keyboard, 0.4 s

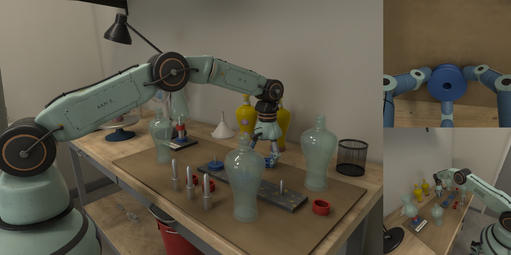R 238 394 833, 0 100 -1, -28 1 96, 47, tips 0 -31 146, 28 15 146, -27 16 146. Base. Camera 419, -2 29 96, 100 7 0

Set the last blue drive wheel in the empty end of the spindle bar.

> r13 s6 x15
